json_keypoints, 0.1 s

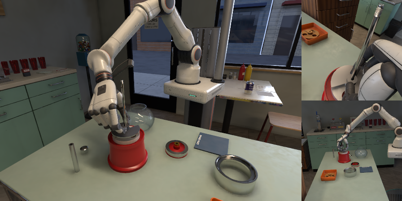R 693 102 129, -20 33 -92, 81 58 3, 8, tips 25 45 155, 25 84 157, 9 64 89, -15 61 79, -31 60 72. Base. Camera 1019 505 450, -70 -61 -38, -65 76 -1
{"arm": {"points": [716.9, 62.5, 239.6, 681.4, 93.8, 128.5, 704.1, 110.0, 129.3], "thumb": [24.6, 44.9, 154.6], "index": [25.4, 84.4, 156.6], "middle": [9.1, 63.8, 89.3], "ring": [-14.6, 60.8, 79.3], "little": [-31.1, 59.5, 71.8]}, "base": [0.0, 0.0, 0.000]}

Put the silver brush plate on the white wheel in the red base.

{"arm": {"points": [716.8, 63.2, 238.8, 684.6, 96.6, 127.7, 700.9, 108.3, 128.3], "thumb": [25.6, 54.9, 150.6], "index": [27.4, 75.4, 152.6], "middle": [9.1, 63.5, 89.2], "ring": [-14.5, 60.5, 79.3], "little": [-30.3, 59.1, 72.3]}}
